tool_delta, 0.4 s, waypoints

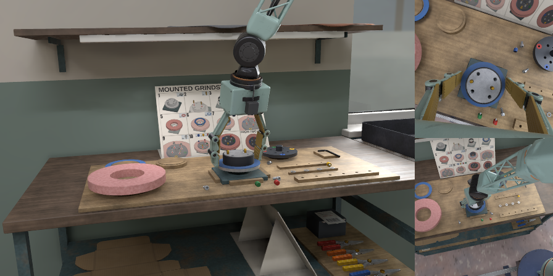R 83 315 1148, -9 97 24, 92 0 38, 132. Base. Camera 381, -1 21 98, 100 3 0

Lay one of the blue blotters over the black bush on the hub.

R500500500500500500513 B500500500
